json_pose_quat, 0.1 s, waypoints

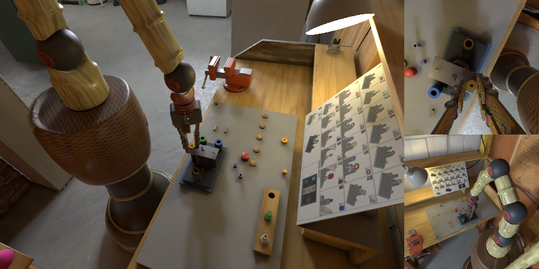R 334 -277 918, 0 0 -100, -97 24 0, 22. Base. Camera 244 -775 1522, 17 65 -74, 94 -34 -8
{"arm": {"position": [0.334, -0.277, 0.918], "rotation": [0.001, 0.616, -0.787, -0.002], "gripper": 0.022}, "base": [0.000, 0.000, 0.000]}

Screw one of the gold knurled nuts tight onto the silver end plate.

{"arm": {"position": [0.335, -0.277, 0.919], "rotation": [0.001, 0.335, -0.942, -0.002], "gripper": 0.013}, "base": [0.000, 0.000, 0.001]}
